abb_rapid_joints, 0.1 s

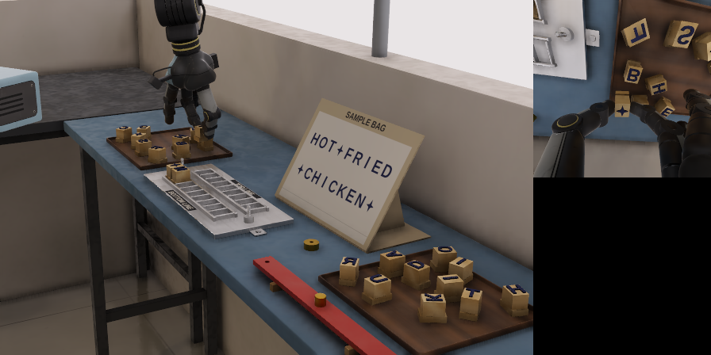R joints 13 40 8 117 -35 13 -37, 688 -72 74, 21 -6 -98, 44 90 4, 18, tips 0 -22 175, 30 106 170, 0 20 177, -30 109 170. Torso joints 556. Camera -701 -1039 535, 82 47 -33, 50 -87 0
MoveAbsJ [12.6,40.2,8.5,117.1,-34.8,12.8,-36.9], vmax, fine, tool0;
g_MoveTo 18.4;
Set_thumb [0.0,-22.1,175.2];
Set_index [30.3,106.1,170.3];
Set_middle [0.0,19.6,177.5];
Set_ring [-30.3,108.7,169.8];
Set_torso [555.9];

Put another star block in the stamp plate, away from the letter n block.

MoveAbsJ [15.6,37.4,10.9,118.6,-34.1,14.7,-38.7], vmax, fine, tool0;
g_MoveTo 3.7;
Set_thumb [0.0,-10.9,171.1];
Set_index [30.3,98.1,175.3];
Set_middle [0.0,1.3,170.5];
Set_ring [-30.3,107.3,170.4];
